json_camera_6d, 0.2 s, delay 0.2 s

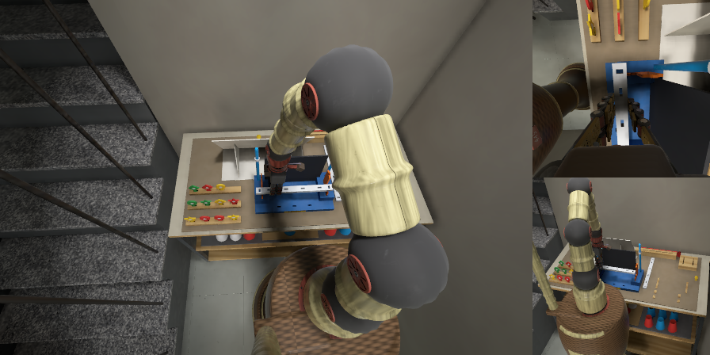R 37 43 959, -2 48 88, -5 -88 48, 25. Base. Camera 1036, 0 -48 -88
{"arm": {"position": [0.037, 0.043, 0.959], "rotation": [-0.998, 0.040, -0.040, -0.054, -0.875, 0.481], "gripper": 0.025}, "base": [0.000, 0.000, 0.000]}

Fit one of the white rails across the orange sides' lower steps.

{"arm": {"position": [0.048, 0.036, 0.987], "rotation": [-0.999, 0.034, -0.030, -0.044, -0.878, 0.476], "gripper": 0.022}, "base": [0.000, 0.000, 0.000]}
